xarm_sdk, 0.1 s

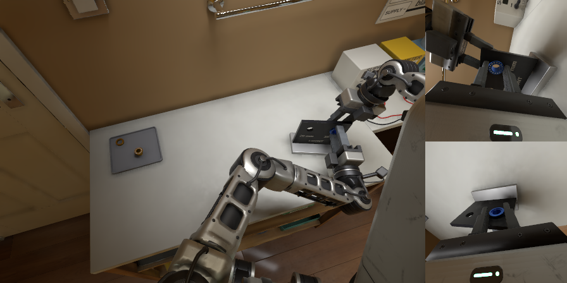R 586 -78 100, -5 30 -95, 14 -94 -30, 32. L 553 -82 95, 99 14 0, 0 4 -100, 32. Base. Camera 84 174 690, 52 15 -84, 22 -98 -4
right.set_servo_cartesian([585.9, -77.9, 100.4, -162.3, 0.2, 8.3])
right.set_gripper_position(249)
left.set_servo_cartesian([553.5, -81.6, 94.7, -89.8, 2.3, -81.7])
left.set_gripper_position(249)
base.move(0.0, 0.0, 0.0)

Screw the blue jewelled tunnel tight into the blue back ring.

right.set_servo_cartesian([584.7, -77.0, 100.4, -162.2, 0.2, 8.5])
right.set_gripper_position(0)
left.set_servo_cartesian([553.1, -80.6, 94.7, -89.8, 16.1, -81.5])
left.set_gripper_position(1)
base.move(-0.1, 0.0, 0.0)
